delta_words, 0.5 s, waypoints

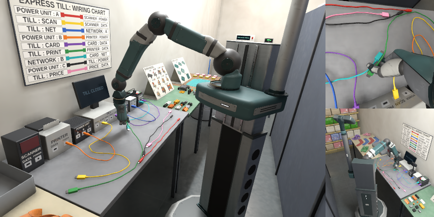R -207 495 1044, -15 80 58, 20 60 -77, 0, tips 50 47 117, 21 46 119, 5 37 70. Base. Camera 1343, 2 36 93, 100 -5 0

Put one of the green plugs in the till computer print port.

R left 14 up 2 near 6 ccw 21t492505500i500499500m500500500 B500500500
